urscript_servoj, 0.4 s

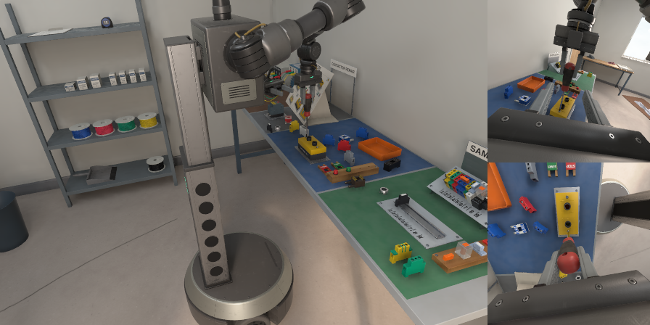R joints 109 -10 -111 104 -62 13 103, 398 54 232, -1 0 -100, -98 -19 1, 32. L joints 37 75 -91 130 15 19 43, 351 186 242, 34 -94 -6, -94 -34 0, 54. Torso joints 823. Base. Camera -192 -1201 698, 19 86 -48, 96 -26 -8
servoj([1.8947, -0.1821, -1.9295, 1.8145, -1.0842, 0.2242, 1.7990]) # right
rq_move(180) # right
servoj([0.6477, 1.3034, -1.5872, 2.2716, 0.2590, 0.3387, 0.7592]) # left
rq_move(130) # left
set_torso([0.823])
set_base([0.000, 0.000, 0.0000])

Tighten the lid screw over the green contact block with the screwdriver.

servoj([1.9803, -0.2201, -2.0285, 1.8287, -0.9480, 0.2670, 0.8608]) # right
rq_move(254) # right
servoj([0.6489, 1.3049, -1.5865, 2.2729, 0.2583, 0.3384, 0.7606]) # left
set_base([0.000, 0.000, 0.0002])
